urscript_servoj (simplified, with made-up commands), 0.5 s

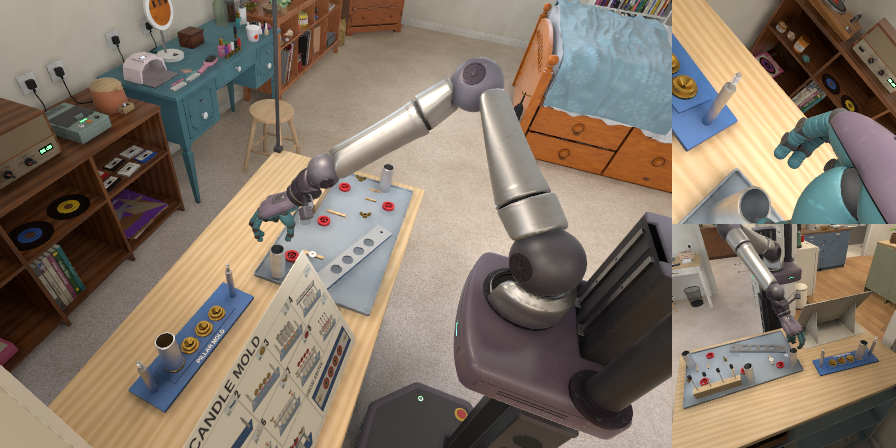R joints 51 62 51 96 -74 17 20, 614 -78 161, 0 0 -100, 95 30 0, 53, tips 14 13 124, 24 81 126, 6 81 125, -10 40 66, -22 39 59. Torso joints 859. Base. Camera 279 539 891, 20 -69 -70, -93 -35 8
servoj([0.8933, 1.0814, 0.8927, 1.6778, -1.2973, 0.2916, 0.3516])
rq_move(114)
set_thumb([0.014, 0.013, 0.124])
set_index([0.024, 0.081, 0.126])
set_middle([0.006, 0.081, 0.125])
set_ring([-0.010, 0.040, 0.066])
set_little([-0.022, 0.039, 0.059])
set_torso([0.859])
set_base([0.000, 0.000, 0.0000])

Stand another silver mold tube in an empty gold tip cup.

servoj([0.9029, 1.0953, 0.8711, 1.6732, -1.3060, 0.2721, 0.3466])
rq_move(113)
set_thumb([0.015, 0.013, 0.124])
set_little([-0.021, 0.039, 0.059])
